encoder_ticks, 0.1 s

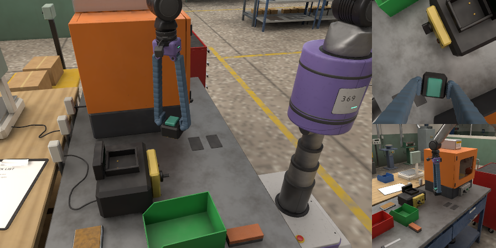R joints 82 48 94 -3 42 -47, 120 -731 152, -4 4 -100, -54 -84 -1, 71. Torso joints 350. Camera 975 -858 700, -82 17 -55, 20 98 0
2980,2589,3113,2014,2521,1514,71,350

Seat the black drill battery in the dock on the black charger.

2962,2592,3033,2027,2599,1690,61,350
